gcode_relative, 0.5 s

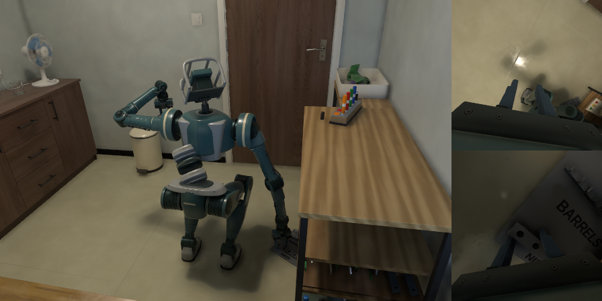R 82 -403 23, 0 1 -100, 42 -91 -1, 51. L 302 381 737, 8 3 -100, 34 -94 0, 36. Base. Camera -1472 -591 1486, 85 28 -45, 29 -96 -5

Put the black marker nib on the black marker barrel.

T1 G91 G1 X-5.7 Y0.0 Z0.1 A0.1 B0.0 C-3.2 S0.3
